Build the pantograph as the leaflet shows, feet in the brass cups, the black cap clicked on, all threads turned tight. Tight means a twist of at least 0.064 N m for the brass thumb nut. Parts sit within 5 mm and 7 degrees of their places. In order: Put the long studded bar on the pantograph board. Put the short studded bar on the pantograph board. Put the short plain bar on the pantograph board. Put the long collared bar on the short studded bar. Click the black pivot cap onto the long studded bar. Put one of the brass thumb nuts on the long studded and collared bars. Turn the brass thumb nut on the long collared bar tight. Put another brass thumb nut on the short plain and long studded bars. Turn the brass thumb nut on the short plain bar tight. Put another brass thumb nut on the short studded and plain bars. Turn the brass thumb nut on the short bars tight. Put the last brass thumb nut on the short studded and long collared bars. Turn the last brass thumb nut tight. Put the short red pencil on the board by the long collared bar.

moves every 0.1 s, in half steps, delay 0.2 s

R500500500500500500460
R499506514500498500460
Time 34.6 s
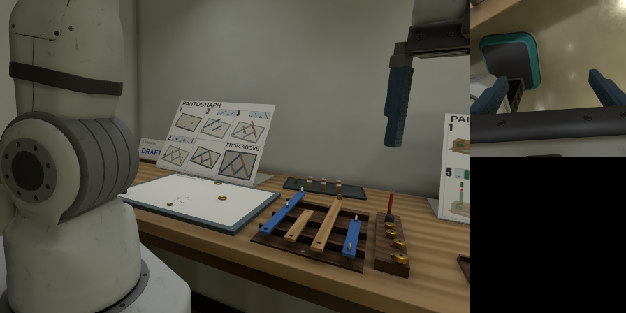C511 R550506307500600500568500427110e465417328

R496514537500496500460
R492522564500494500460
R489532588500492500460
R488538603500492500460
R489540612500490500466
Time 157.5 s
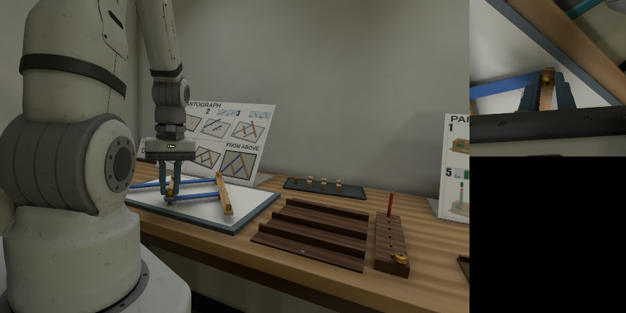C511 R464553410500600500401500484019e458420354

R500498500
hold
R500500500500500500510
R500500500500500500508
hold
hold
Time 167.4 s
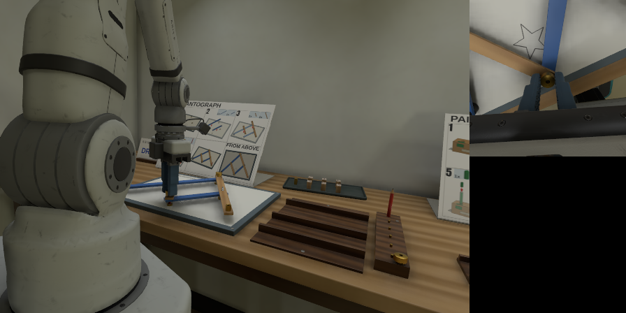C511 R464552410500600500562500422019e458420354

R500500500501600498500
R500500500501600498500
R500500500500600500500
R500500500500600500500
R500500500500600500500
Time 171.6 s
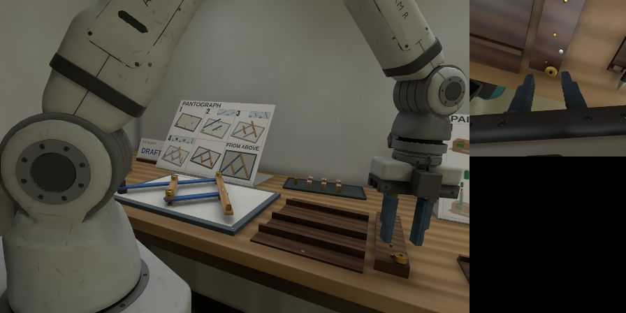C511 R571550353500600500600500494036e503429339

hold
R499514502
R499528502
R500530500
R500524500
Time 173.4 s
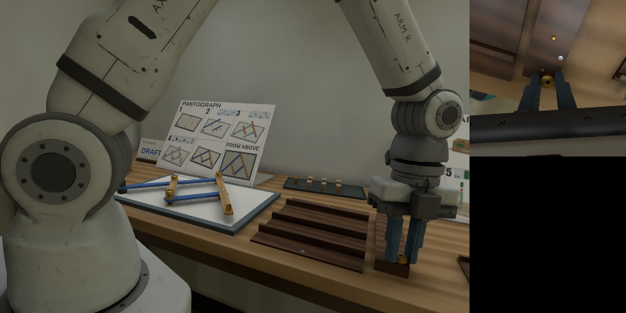C511 R571557353500600500600500493019e507432340

R500488500
R497476501500496500500
R488460508499482502500
R476450523499464502500
R451454549500440500500
R427466572500420500500
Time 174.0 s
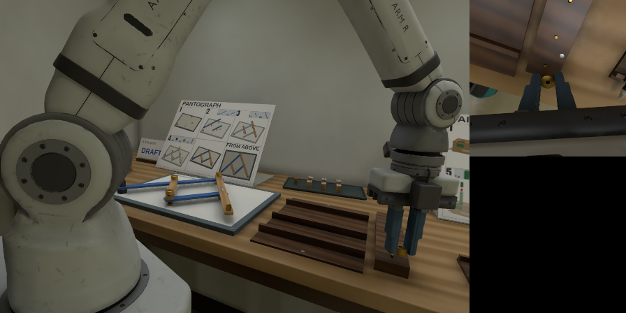C511 R569550355500600500600500503019e501429340

R411482583500414500500
R409494585501414503500
R408500586501414503500
R409500589502414501500
R409500589502414501500
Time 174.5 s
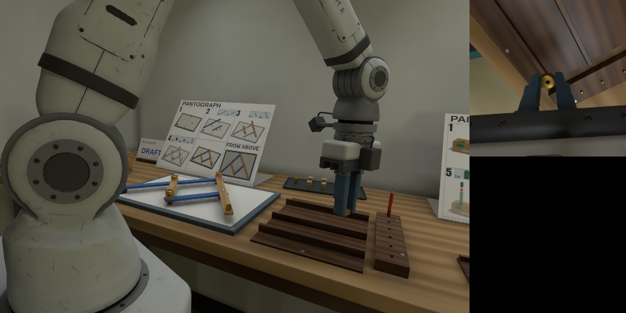C511 R548544375500600499571500570019e485423346

R407500588501414503500
R407502588501414503500
R409502589501414503500
R410500587501414503500
R410500587502416501500
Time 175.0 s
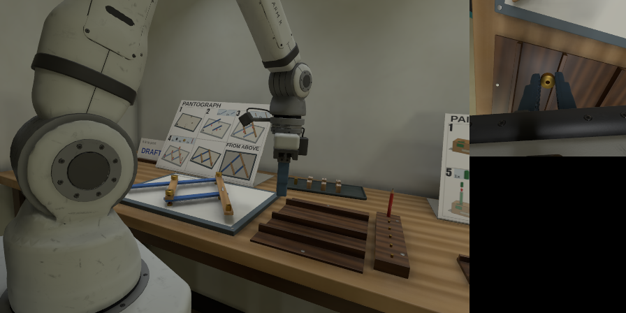C511 R521544401500600499489501599019e475421353

R411500585502418501500
R417500581501422503500
R434500564501438503500
R455500545501458503500
R476500523501478503500
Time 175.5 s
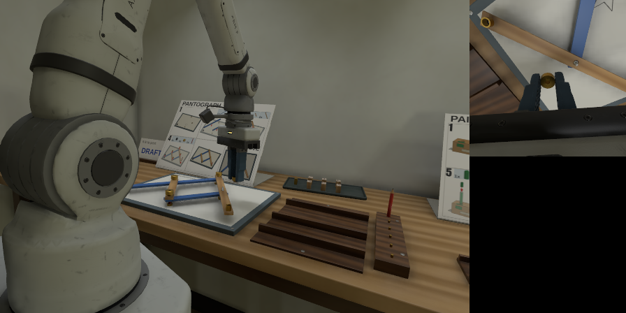C511 R498544423501600499426501568019e469423361

hold
hold
hold
R502514501
R502526501
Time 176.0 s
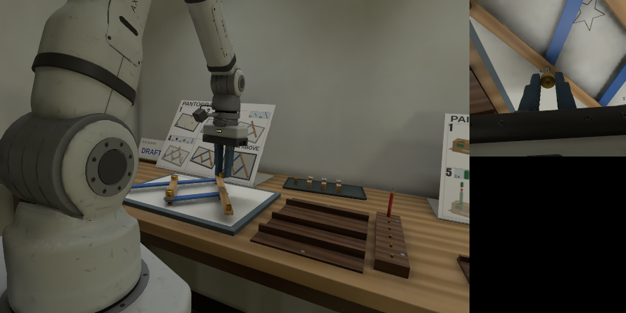C511 R495544426500600500420500560019e469423362

R502526501
R500520500501500498500
R500518500
R500516500
R501512498
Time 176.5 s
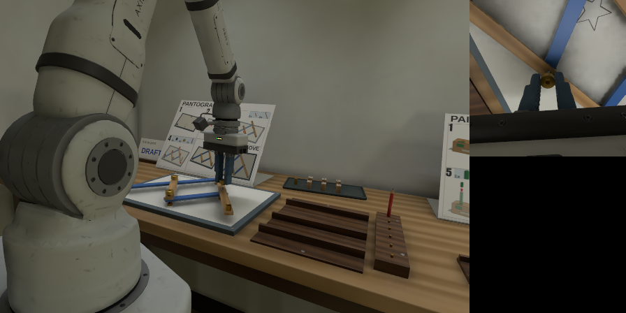C511 R496550426500600500420500560019e470425367

R499508497
hold
hold
R500504500500550500500
R500504500500600500500
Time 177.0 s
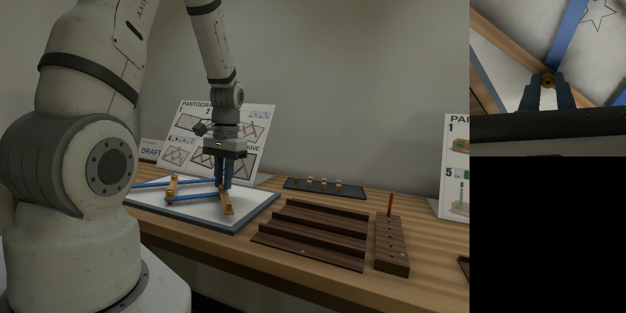C511 R496552426500600500423500564019e471425367

R500502500500618500500
R500502500500618500500
R500502500500618500500
R500502500500620500500
R500502500500620500500
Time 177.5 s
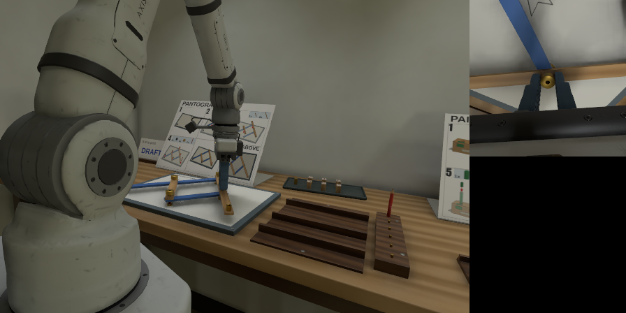C511 R496552426500600500510500600019e471425367

R500502500500620500500
R500502500500620500500
R500502500500620500500
R498502499500620500500
R498502499500620500500
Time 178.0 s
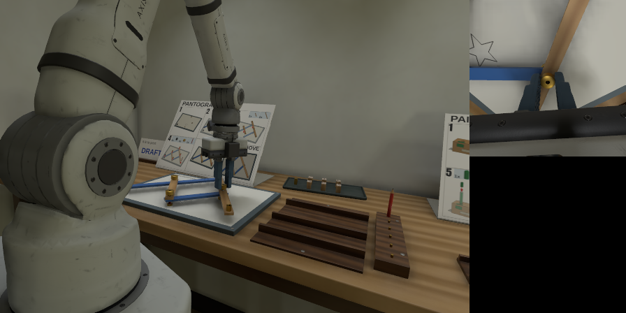C511 R496552426500600500597500524019e471425367

R498502499500620500500
R500502500500620500500
R500502500500618500500
R500502500500618500500
R500502500500620500500
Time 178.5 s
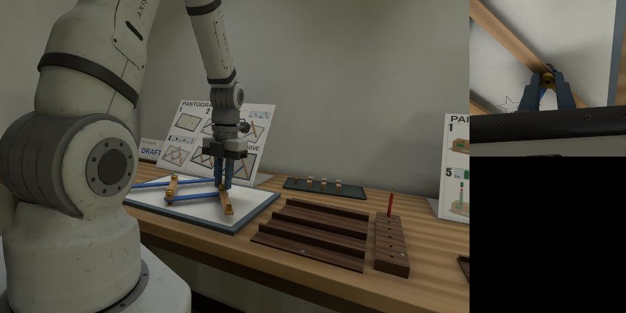C511 R496552426500600500564500423019e471425368

R500502500500620500500
R500502500500620500500
R500502500500620500500
R500502500500620500500
R500502500500620500500
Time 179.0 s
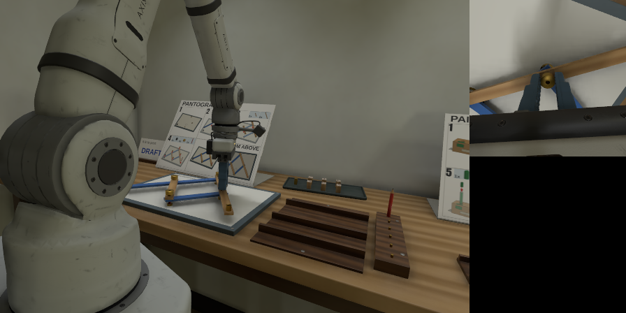C511 R496552426500600500469500405019e471425368

R500502500500620500500
R500502500500620500500
R500502500500620500500
R500502500501612498500
R500502500501570498500
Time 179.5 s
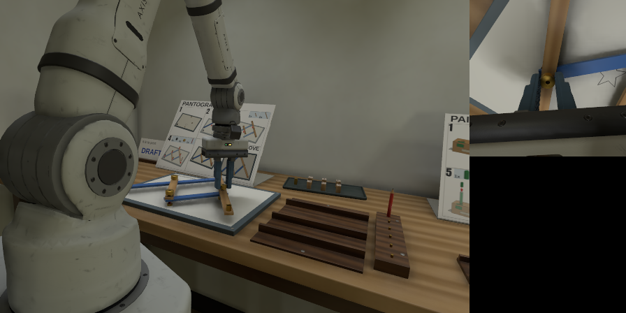C511 R496552426500600500400500497019e471425368

R500502500500524500500
hold
hold
R500502500500502500510
R500502500500502500508
hold
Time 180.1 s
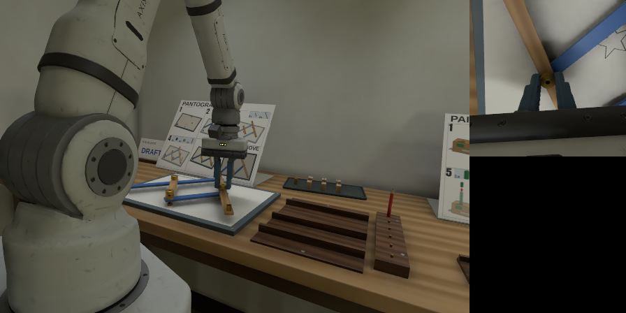C511 R496552426500600500401500517019e471425368

hold
R500500500500472500500
R500498500500426500500
R500498500500394500500
R498500499500382500500
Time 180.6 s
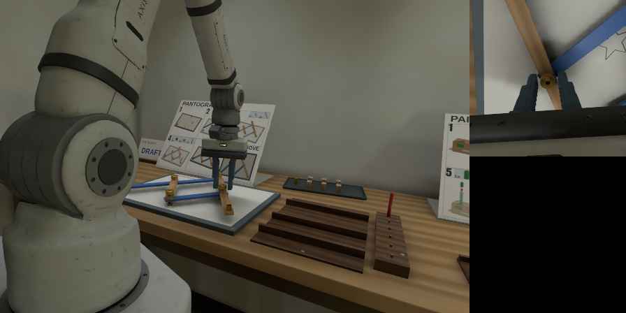C511 R496552426500600500400500492027e471425368

R498500499500380500500
R500500500500382500500
R502500501499382502500
R500500500499382502500
R500500500500382500500
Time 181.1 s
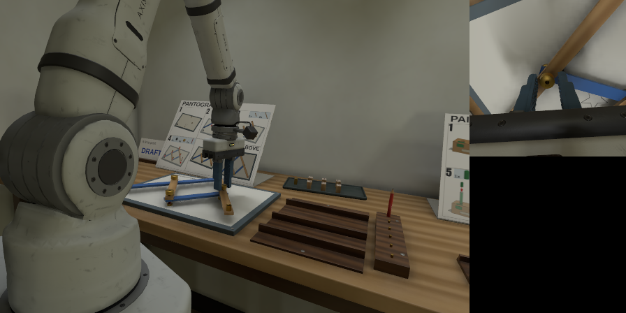C511 R496552426500600500464500407027e471425368

R501500498500382500500
R500500500500382500500
R500500500500382500500
R498498499500382500500
R500498500500382500500
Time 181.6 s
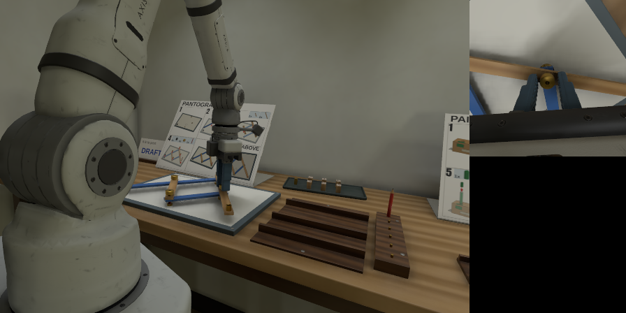C511 R496553426500600500559500419027e471425368

R500500500500382500500
R500500500500382500500
R500500500500382500500
R500500500500382500500
R500500500500382500500
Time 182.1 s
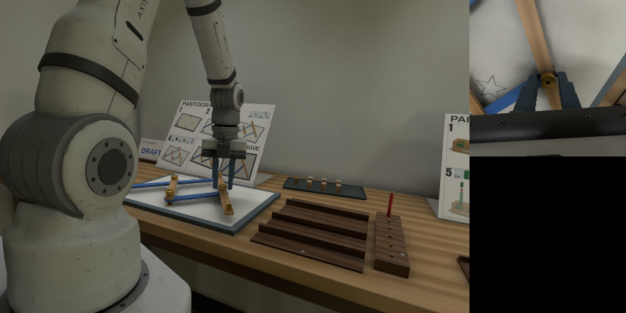C511 R496552426500600500596500528027e471425368

R500500500500380500500
R500500500500380500500
R500500500500382500500
R500500500500382500500
R500500500500382500500
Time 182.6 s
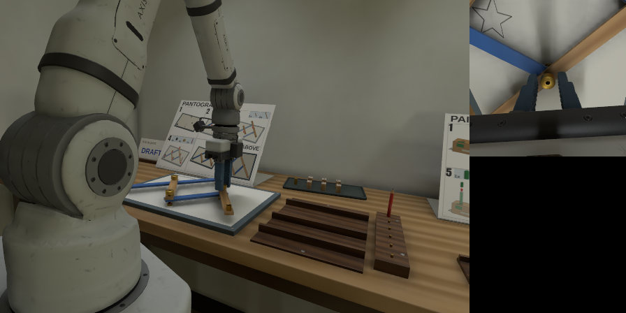C511 R496553426500600500527500596027e471425368

R500500500500382500500
R501498498500382500500
R501498498500408500500
R500500500500456500500
hold
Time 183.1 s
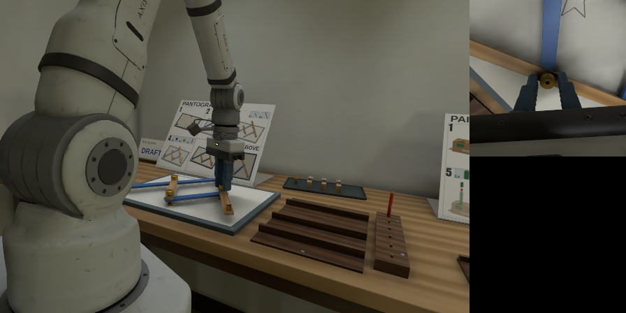C511 R496552426500600500423500564027e471425368

hold
hold
R500500500500500500487
hold
hold
hold
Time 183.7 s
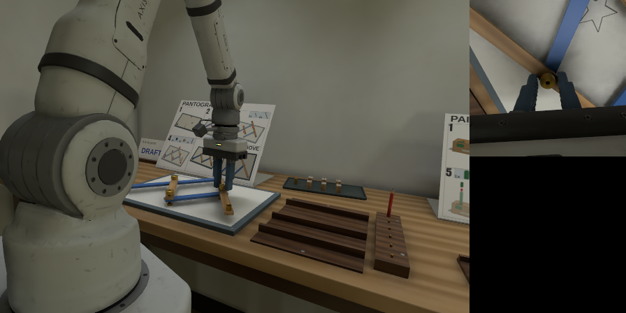C511 R496553426500600500420500560024e471425368

hold
hold
R500498500500528500490
R500498500500574500500
R500500500500606500500
R498500499500616500500
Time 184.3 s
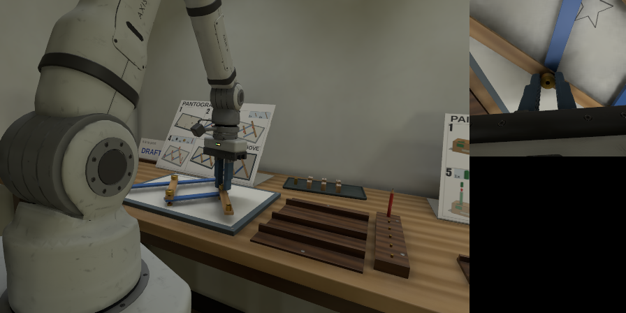C511 R496552426500600500438500579019e471425368

R500500500500618500500
R500498500500618500500
R500498500500620500500
R500500500500620500500
R500500500500618500500
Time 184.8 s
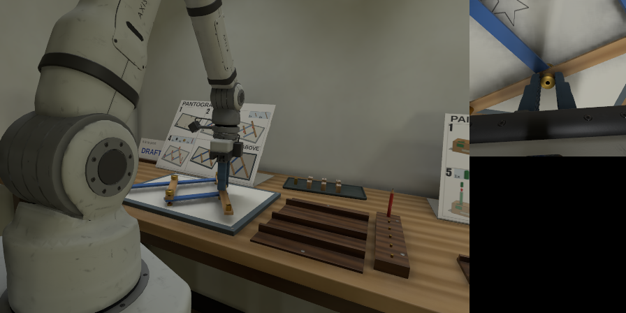C511 R496552426500600500543500590019e471425368

R500500500498618499500
R500498500498618499500
R498498499500618500500
R499498497500618500500
R501500498500618500500
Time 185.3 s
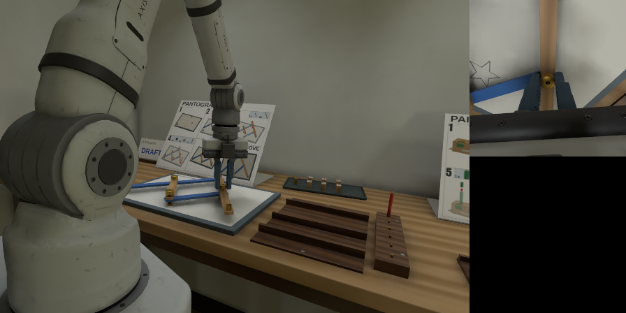C511 R496552426500600500599500490019e471425368

R500500500500618500500
R500500500500618500500
R500500500500618500500
R500500500500620500500
R500498500500620500500
